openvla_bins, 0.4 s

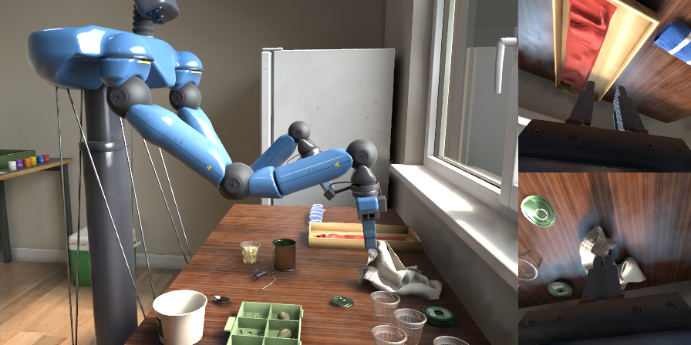R 278 175 1062, 14 98 14, 18 -16 97, 2. L 237 62 1438, 46 88 7, -5 -5 100, 30. Base. Camera 1215, 0 -99 -17

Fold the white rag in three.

128 104 124 128 128 128 1 128 128 128 128 128 128 81 128 128 128
